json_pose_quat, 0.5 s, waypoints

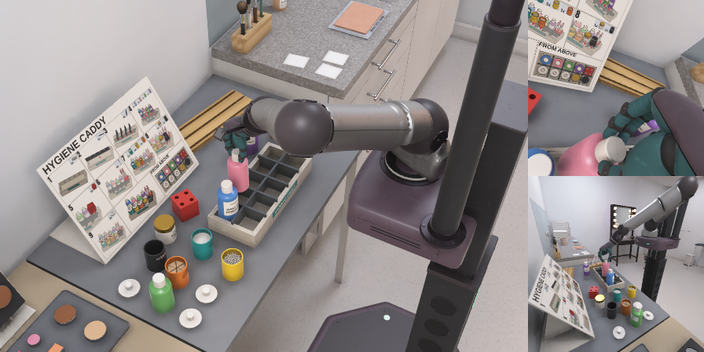R 492 29 202, 0 0 -100, 87 -50 0, 21, tips 15 27 124, 24 62 126, 6 63 125, -10 43 56, -22 42 51. Base. Camera -170 1067 1357, 35 -61 -71, -87 -49 0
{"arm": {"position": [0.492, 0.029, 0.202], "rotation": [0.000, 0.866, 0.499, 0.001], "gripper": 0.021, "thumb": [0.015, 0.027, 0.124], "index": [0.024, 0.062, 0.126], "middle": [0.006, 0.063, 0.125], "ring": [-0.010, 0.043, 0.056], "little": [-0.022, 0.042, 0.051]}, "base": [0.000, 0.000, 0.000]}

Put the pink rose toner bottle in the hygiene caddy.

{"arm": {"position": [0.485, 0.033, 0.187], "rotation": [-0.002, 0.868, 0.497, -0.002], "gripper": 0.007, "thumb": [0.016, 0.041, 0.121], "index": [0.023, 0.055, 0.123], "middle": [0.006, 0.057, 0.123], "little": [-0.022, 0.042, 0.050]}}
